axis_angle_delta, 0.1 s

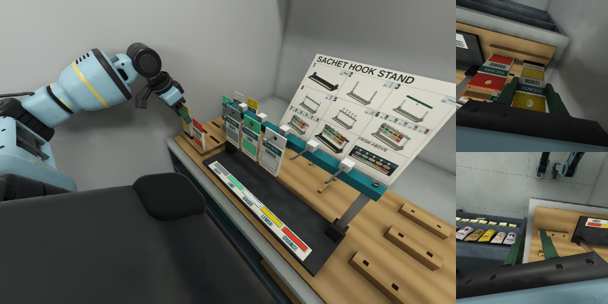R 392 -163 1069, 0 0 -100, -34 94 0, 32. L 399 595 975, 38 1 -93, 0 100 1, 54. Base. Head 51 41. Camera 174 66 1298, 47 58 -66, 78 -63 0

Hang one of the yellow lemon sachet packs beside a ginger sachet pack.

right position: 0.0 0.0 0.0
left position: 0.0 0.0 4.9; rotation: -0.40 0.90 0.16 0.1; gripper: 4.4
base: 0.0 0.0 0.0
head: -0.1 0.0
